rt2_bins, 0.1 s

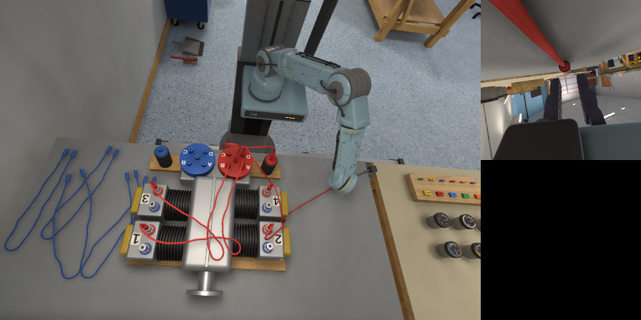R 490 381 32, -40 65 -65, -85 -52 0, 21. Base. Camera 901 -174 883, -47 7 -88, -4 99 10

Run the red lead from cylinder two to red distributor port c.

0 128 129 123 128 128 128 182 128 128 128
